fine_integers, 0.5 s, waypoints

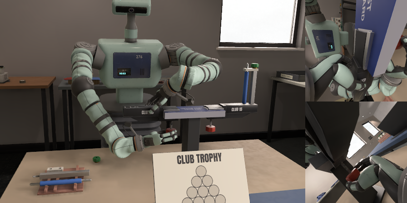R 499 103 130, -47 87 15, 88 45 14, 37, tips 13 15 104, 18 66 105, 3 64 105. L 495 19 220, 0 -67 -75, 100 -1 0, 34, tips 11 -13 105, 17 -59 105, 3 -59 105. Base. Camera 1562 -180 498, -96 19 -22, 19 98 2
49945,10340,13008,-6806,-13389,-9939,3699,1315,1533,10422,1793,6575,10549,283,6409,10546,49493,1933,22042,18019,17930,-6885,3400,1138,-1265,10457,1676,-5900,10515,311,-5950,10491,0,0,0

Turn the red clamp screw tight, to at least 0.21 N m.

49393,10387,13376,-13270,-10212,-17045,4736,1307,977,10420,1794,7108,10554,283,6914,10543,49449,2120,22164,17962,18064,-6736,1917,1447,-4766,9357,1679,-3703,9714,353,-4649,10015,-20,28,9
